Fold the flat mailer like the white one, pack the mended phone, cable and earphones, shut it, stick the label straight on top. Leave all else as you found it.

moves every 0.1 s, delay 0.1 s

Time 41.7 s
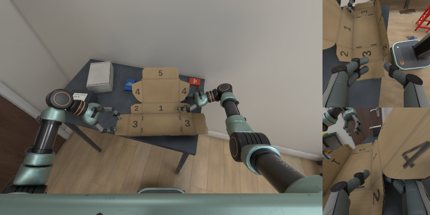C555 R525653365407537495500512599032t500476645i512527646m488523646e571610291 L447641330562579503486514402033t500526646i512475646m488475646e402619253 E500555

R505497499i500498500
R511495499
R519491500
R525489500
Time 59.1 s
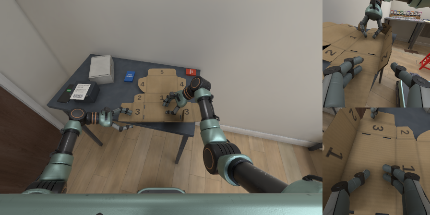C555 R508660365438578502484485598028t500477645i512522647m488522647e549616285 L459658346591538518520501402065t500542646i512460647m488460646e414623257 E500555

Rt500495502 L513500532500505500500
L518500530500506500500
L526499522500507500500
L534500511500507499500t500498500
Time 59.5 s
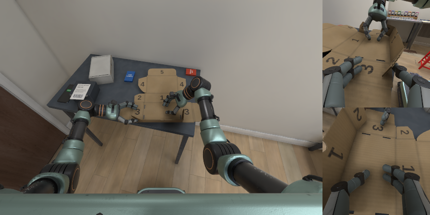C555 R508660365438579502484485598028t500477645i512522647m488522647e549616285 L465658356592537512513500401066t500543646i512460647m488460646e421621272 E500555

L539500503500507498500
L543501501500506497500
L541501500500504496500
L537501500
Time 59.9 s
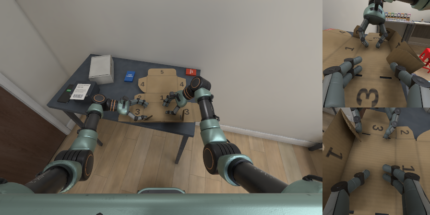C555 R508660365438578502484485598028t500477645i512522647m488522647e549616285 L480658359594534503503500400063t500540645i512460647m488460646e431618281 E500555

L528500502500500498500
L516500507t500501500
L504500508
L497500506t500501500
